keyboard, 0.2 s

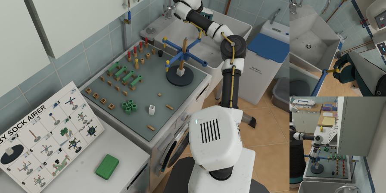R 294 771 1060, 14 98 -16, 68 2 73, 8, tips 15 35 124, 24 57 125, 6 59 125, -10 43 56, -22 41 51. Base. Camera 1901, 0 79 62, 100 0 0

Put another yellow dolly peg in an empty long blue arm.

> f5 s1 x8
